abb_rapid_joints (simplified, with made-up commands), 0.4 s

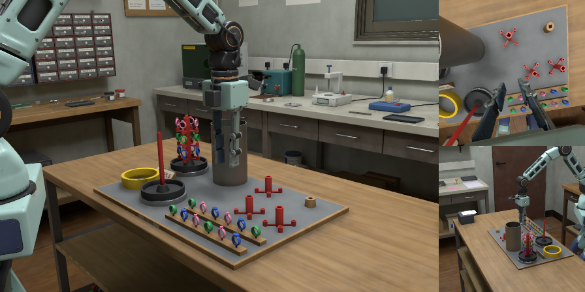R joints -13 31 8 97 -5 52 -5, 512 167 137, 0 1 -100, 47 -88 -1, 34. Torso joints 403. Base. Camera 215 -781 429, 27 93 -26, 96 -29 -3
MoveAbsJ [-12.7,31.3,8.1,97.5,-4.7,51.6,-5.5], v10, fine, tool0;
g_MoveTo 34.4;
Set_torso [402.8];
Set_base [0.0,0.0,0.0];

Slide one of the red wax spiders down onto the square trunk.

MoveAbsJ [-6.0,36.0,6.9,96.6,-5.6,47.6,-13.9], v300, fine, tool0;
Set_base [-0.1,0.0,0.0];
